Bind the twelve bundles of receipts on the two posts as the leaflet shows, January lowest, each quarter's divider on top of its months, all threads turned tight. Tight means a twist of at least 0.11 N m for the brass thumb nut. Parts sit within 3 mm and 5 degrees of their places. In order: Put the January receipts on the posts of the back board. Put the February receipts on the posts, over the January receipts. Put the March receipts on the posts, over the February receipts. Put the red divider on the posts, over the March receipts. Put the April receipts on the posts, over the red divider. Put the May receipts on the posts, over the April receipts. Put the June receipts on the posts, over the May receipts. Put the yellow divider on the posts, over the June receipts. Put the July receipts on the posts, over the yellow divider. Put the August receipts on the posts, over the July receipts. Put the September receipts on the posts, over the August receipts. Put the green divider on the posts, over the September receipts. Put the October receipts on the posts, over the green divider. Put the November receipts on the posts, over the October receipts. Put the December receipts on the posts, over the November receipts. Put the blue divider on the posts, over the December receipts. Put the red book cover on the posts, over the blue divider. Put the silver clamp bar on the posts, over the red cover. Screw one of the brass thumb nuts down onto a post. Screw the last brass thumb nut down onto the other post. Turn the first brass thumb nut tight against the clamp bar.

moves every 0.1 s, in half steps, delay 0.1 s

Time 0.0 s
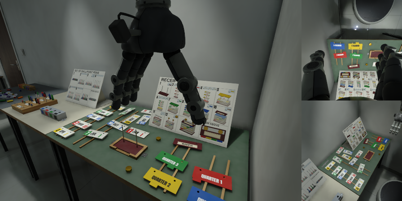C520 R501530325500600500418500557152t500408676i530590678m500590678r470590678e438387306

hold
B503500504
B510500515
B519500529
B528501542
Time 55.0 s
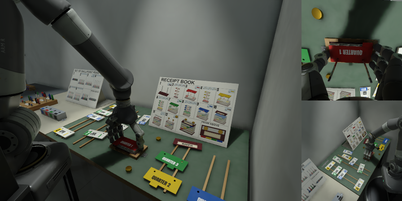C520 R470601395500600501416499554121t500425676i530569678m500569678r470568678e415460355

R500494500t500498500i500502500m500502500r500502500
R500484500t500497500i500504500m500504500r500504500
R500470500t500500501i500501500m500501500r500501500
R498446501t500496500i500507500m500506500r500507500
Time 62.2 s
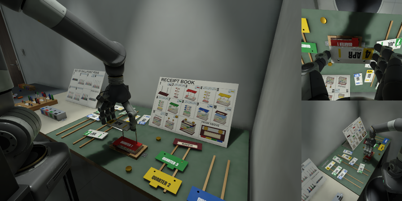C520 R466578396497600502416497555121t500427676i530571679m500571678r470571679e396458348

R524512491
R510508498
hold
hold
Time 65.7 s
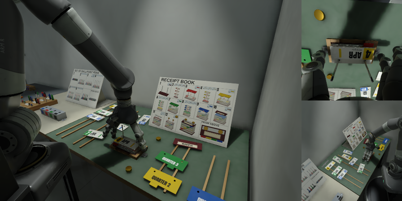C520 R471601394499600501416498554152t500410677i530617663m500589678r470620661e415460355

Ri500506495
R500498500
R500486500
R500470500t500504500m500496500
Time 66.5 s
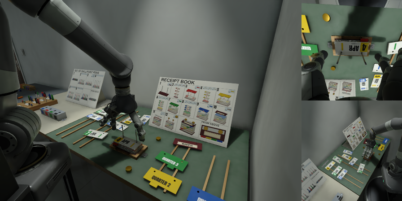C520 R471586395499600501418499557137t500418677i530625657m500578678r470625657e406458351

R498444565499546503500t500507500m500489500
R497470591500554500500t500506500m500495500
R496492604500556500500t500507499m500495500
R494506606501556502500t500507499
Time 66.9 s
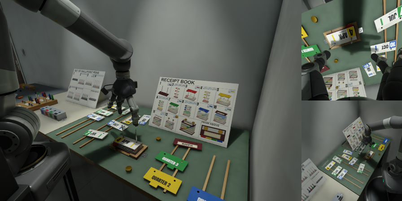C520 R470576411499600501444499583119t500426676i530625657m500568678r470625657e404458352

R494520606500556500500t500498500i500499501m500494500r500499501e566514540
R494530605502558499500t500498500i500500499m500499500r500499500e570518545
R496538604502560499500t500503500i500500499
R494544606502560499500t500504500i500499500m500497500
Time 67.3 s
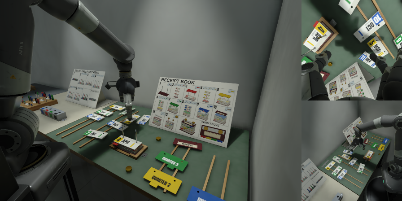C520 R469580435499600501487499599113t500427676i530624658m500564678r470623659e419462361

R493550607502558499500t500504500i500501499m500501500r500503497
R494554605504558499500t500502500i500500501r500503497
R496552593504554499500t500502500r500503497
R495548574504548499500i500500501
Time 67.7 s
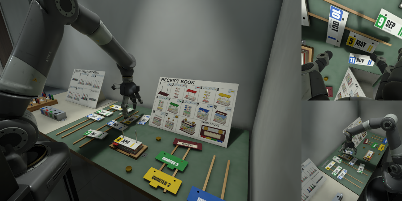C520 R468592458500600500532500595110t500432676i530625657m500565678r470619662e431470379

R497538550503538497500r500506494
R499528526502524499500
R500516511502512499500i500501499
hold
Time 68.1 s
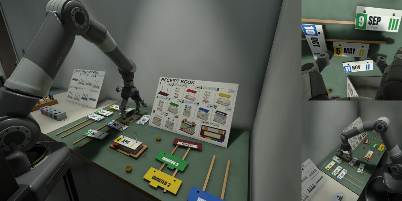C520 R467599467500600500555500583109t500432676i530623658m500565678r470618662e434477390

hold
hold
hold
R499504496
R496510495
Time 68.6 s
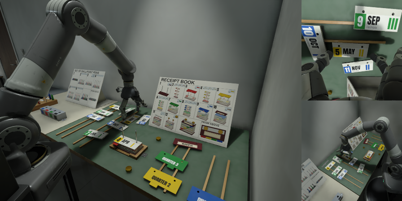C520 R467600468501600501555498583109t500433676i530623658m500565678r470619662e434477390

R496520495
R498526494
R499526496
R499520498
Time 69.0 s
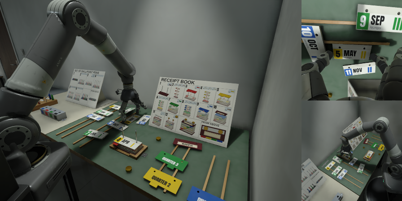C520 R466604466501600501555499583109t500433676i530623658m500565678r470619662e435477391

R500512500
hold
hold
Rm500495500
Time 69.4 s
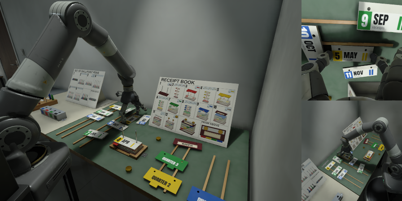C520 R466606466501600501555498583109t500432676i530623658m500565678r470619662e435478392

Rm500487500
hold
Rt500503500i500501499m500496501r500505495
Rt500507501i500499501m500495501r500503497
Ri500497503r500501499
Rt500508500i500496503m500492500r500501499
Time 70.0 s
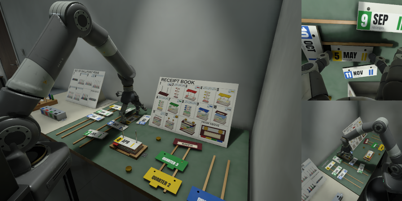C520 R466606466501600502555498583105t500432676i530623659m500561678r470618663e435478392

Rt500507500r500501499
Rt500507500i500497502m500491500
Rt500508500i500494504m500489500r500501499
Rt500508500i500492506m500488500r500501499
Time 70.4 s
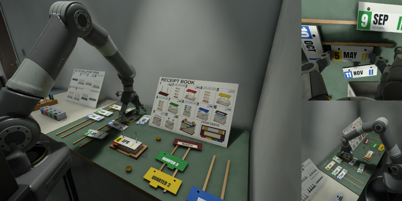C520 R466606466501600501555498583102t500435676i530618662m500561678r470615665e435478392

Rt500509500i500492505m500486500r500501500
Rt500509501i500492505m500485500r500501499
R499502498t500509501i500493504m500484500r500500499
R499490498t500510500i500493504m500484499r500496502
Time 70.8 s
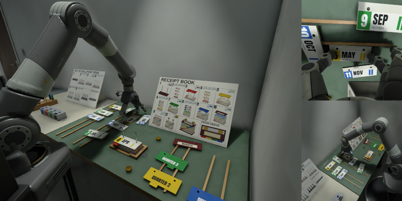C520 R466606466501600501555499583093t500440676i530609669m500556678r470613667e435478392

R500472494500506500500t500511500i500493504m500482499r500492505
R501442487502522499500t500514499i500493504m500481498r500492505
R502418476500538500500i500494503m500480498r500492505
R501406457500548500500i500495502r500492504
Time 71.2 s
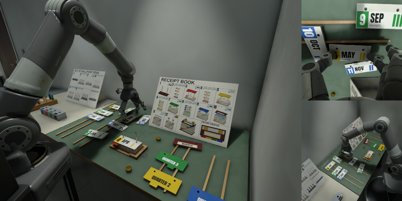C520 R467599465501600501562498579092t500440676i530601673m500555678r470607670e432475389

R503410439500554500500i500496502r500493504
R506430417498558501500
R508452399498562501500t500514500r500495502
R508474384498564501500
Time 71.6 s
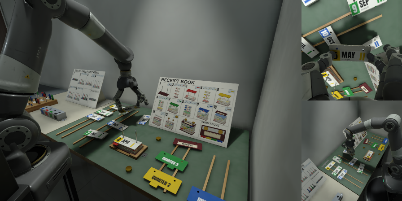C520 R467580451502600501588498547092t500440676i530596676m500555678r470599675e421465375

R508486376496564501500
R508492371496564501500
R508494371498564501500
R508496376498560501500
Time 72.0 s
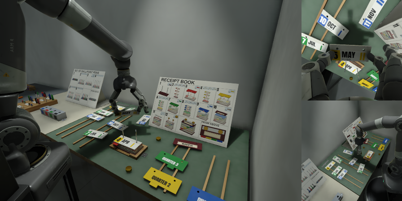C520 R469576424502600500600498499094t500439676i530595676m500556678r470595676e410460360

R507498387497556503500
R507504410497550503500
R506508434496542501500
R503510463496526500500
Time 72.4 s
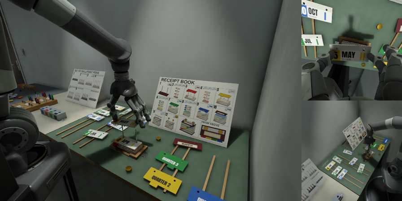C520 R471576400500600499590499457094t500439676i530595676m500556678r470595676e402458349

R501510485497512499500
hold
hold
hold
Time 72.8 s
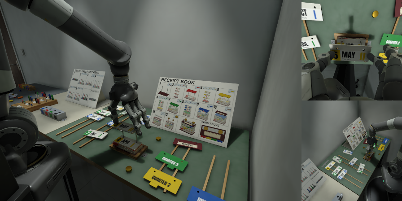C520 R471578395501600498584498445094t500439676i530595676m500556678r470595676e401458348

R502502499
R507502495501500502500
R507502495503500503500
R504506499
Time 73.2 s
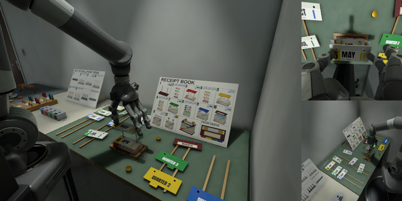C520 R472578394500600498584499445094t500439676i530595676m500556678r470595676e401458348

R500508500
R500510500
R500508500
R500508500
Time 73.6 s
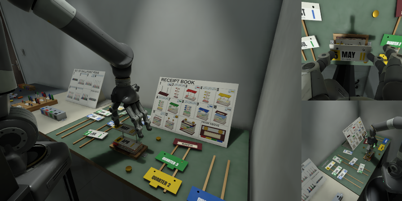C520 R472580394499600499584500445094t500439676i530595676m500556678r470595676e403458349

R500506500
hold
hold
R500518500
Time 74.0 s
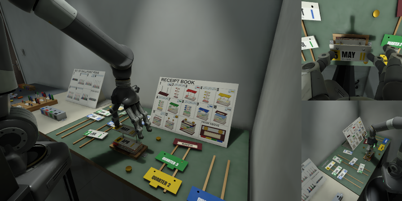C520 R472581394499600499584500446094t500439676i530595676m500556678r470595676e403458349

R500540500
R500560500
R500566500
R500548500
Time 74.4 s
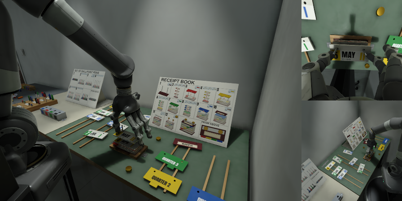C520 R472591394499600499584500446094t500439676i530595676m500556678r470595676e408459353

R499524498
R497508499
hold
hold
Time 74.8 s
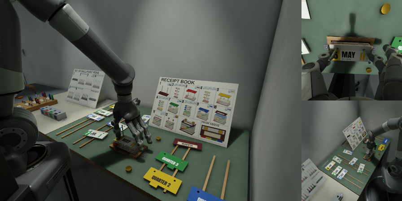C520 R472596394499600499584500445094t500439676i530595676m500556678r470595676e412459356

hold
Rt500510501i500499500m500483499r500499500
Rt500502503i500498501m500496502r500498501
Rt500485503i500497501m500515503r500497501
Rt500472500i500497502m500531501r500497502
Rt500475499i500497501m500530499
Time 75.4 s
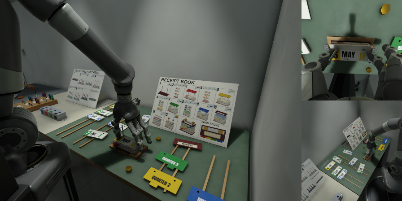C520 R472596394499600499584500445105t500433679i530593677m500561681r470593677e411459356

Rr500498501
Rm500510497
R500500500t500494498m500506498
hold
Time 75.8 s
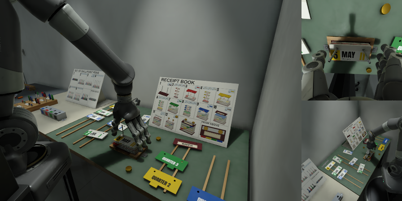C520 R472596394499600499584500445152t500412678i530590678m500588679r470590678e412459356

R500492500
R500478500
R501458502t500508500i500491500m500491500r500492500
R498434505t500512500i500487500m500488500r500488500
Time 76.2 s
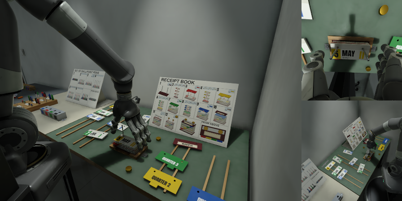C520 R472593394499600499584500445152t500408676i530590678m500590678r470590678e410459355

R492426520t500511500i500488500m500488500r500489500
R486432543t500507499i500496500m500496500r500496500
R479450570t500500499i500498500m500498500r500497500
R471474594498500501500t500500499
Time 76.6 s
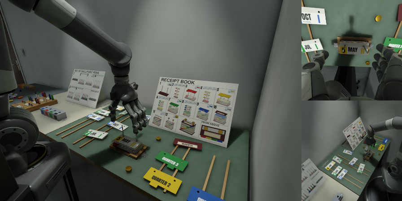C520 R470578401500600500584500445134t500420676i530577678m500577678r470578678e403458350

R466494611t500501500
R464508616t500502501i500498500m500498500
R462514616502502499500t500502500i500499500m500499500
R463520618t500504501i500498500m500498500r500499500e540516558
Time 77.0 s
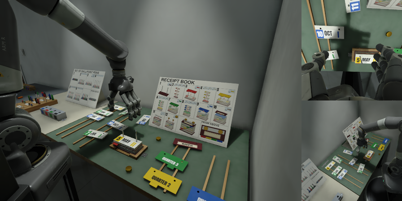C520 R462577425500600498583499445132t500421676i530576678m500576678r470576678e407459358

R463524618t500501500i500501500m500501500r500500499
R464526616m500501500
R462526616t500499499m500501500r500501500
R463528618
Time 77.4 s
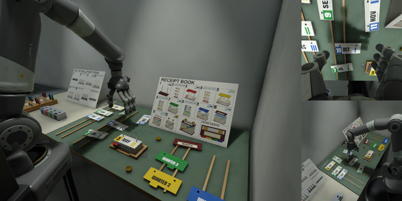C520 R453582451500600498583499444131t500422676i530576678m500576678r470576678e416464372

R463528618
R462528616502502499500
R462526616
R463526618504500499500
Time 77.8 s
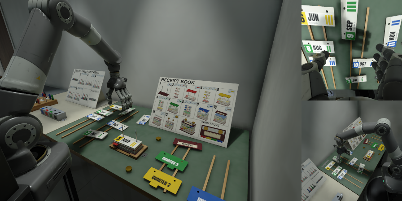C520 R445588478500600497582498443131t500422676i530576678m500576678r470576678e421473392

R466528615504500499500
R467530612e503570582
R471532600e499570573
R476532579e494560558
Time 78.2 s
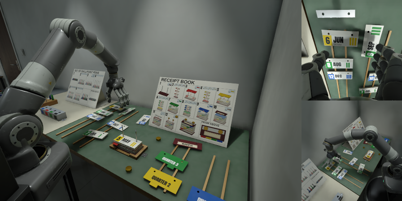C520 R437594503501600498582498443131t500422676i530576678m500576678r470576678e421487411

R483526553e494544541
R493520528e497524520
R500514511502502499500e501510508
R501506504e503504501
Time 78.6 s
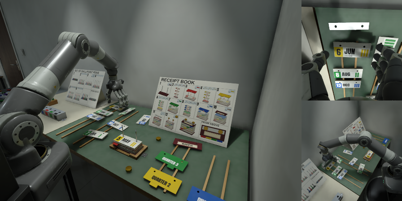C520 R434599513501600498582498443131t500422676i530576678m500576678r470576678e420498421

R501500502502500499500
hold
hold
hold
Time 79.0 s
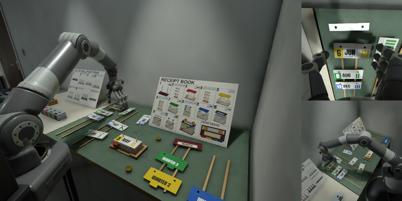C520 R433600513501600499582499443131t500422676i530576678m500576678r470576678e420499421

R500506500t500498500i500502500m500502500r500502500
R498514501
R498524501500498500500i500502500m500502500
R498528501
R498524501
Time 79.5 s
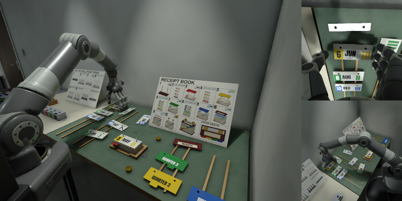C520 R433603514501600499582499443135t500420676i530578678m500578678r470578678e420500422

R500516500
R500508500
hold
hold
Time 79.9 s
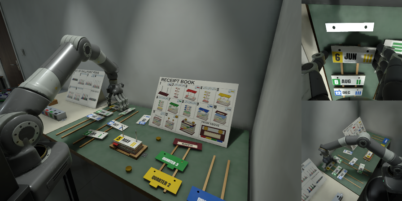C520 R433607514501600499583499444136t500419676i530578678m500578678r470578678e420501423

Rt500506500i500496500m500496500r500496500
Rt500513500i500488500m500488500r500488500
hold
Rt500500501i500501500m500501500r500501500
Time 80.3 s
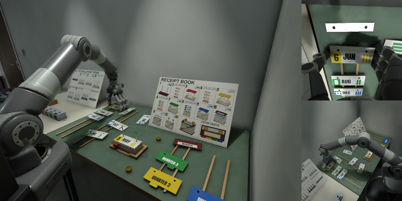C520 R433607514501600499583499444122t500426676i530572678m500572678r470571678e420501423

Rt500501502i500503501m500502501r500503501
Rt500506502i500501501m500501501r500501501
Rt500509501i500496500m500496500r500496500
Rm500496500r500495500
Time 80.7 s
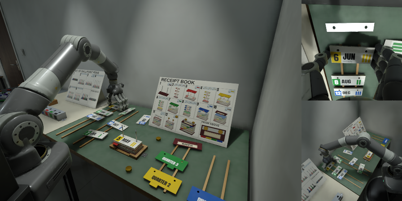C520 R433607514501600499583499444123t500427677i530573679m500573679r470573679e420501423

Ri500496500m500495500
Ri500495501r500496501
Rt500507501m500495501
R500496500
R501486497
R503474490
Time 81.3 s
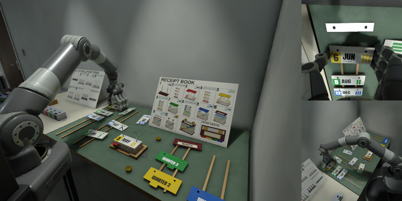C520 R433606514501600499583499444121t500427676i530571678m500572678r470571679e420501423

R509462471
R516456450
R525456425
R532462401
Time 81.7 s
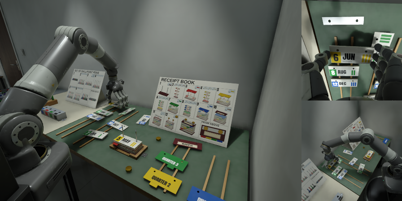C520 R436598505501600500583499444121t500427676i530571679m500571678r470571679e420493417

R535468387498498501500
R537470382e508434412
R539474379
R539474379
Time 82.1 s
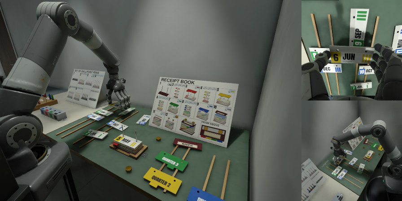C520 R444590480501600500583499444121t500427676i530571679m500571678r470571679e422477398

R537474380
R539474379
R539474381
R539474381498498501500
